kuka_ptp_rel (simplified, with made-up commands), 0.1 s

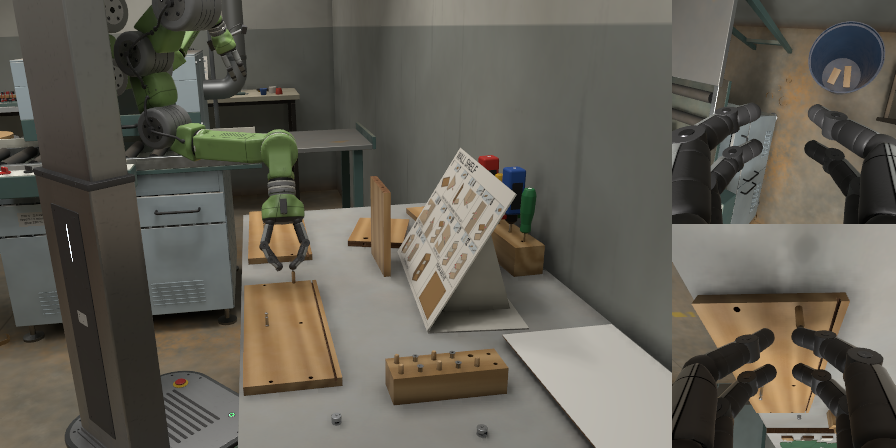R joints 72 -53 52 90 5 -92 -1, 75 -471 68, -28 -31 -91, 76 -65 -2, 14, tips 18 -15 146, 18 15 146, -18 15 147, -18 -15 146. L joints 10 -7 89 51 47 -129 94, 598 291 412, 49 8 -87, -45 -83 -34, 40, tips 18 28 147, 18 -28 147, -18 -27 147, -18 28 147. Torso joints 780. Base. Camera -747 -1374 553, 70 64 -31, 67 -74 -3

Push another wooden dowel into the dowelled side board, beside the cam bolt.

R: PTP_REL {A1 0.08, A2 0.21, A3 -0.27, A4 -0.27, A5 -0.19, A6 0.44, A7 -0.13}
R: GRIP(14.1)
